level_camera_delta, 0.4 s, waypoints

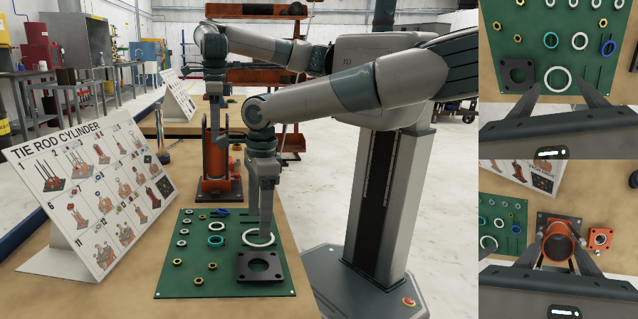R -70 249 944, 0 100 0, -3 0 100, 73. L 50 377 649, 0 100 0, -20 0 98, 90. Base. Camera 430, 0 33 94, 100 -1 0

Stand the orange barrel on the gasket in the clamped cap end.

R500510500500500500490 L500500500 B500500500
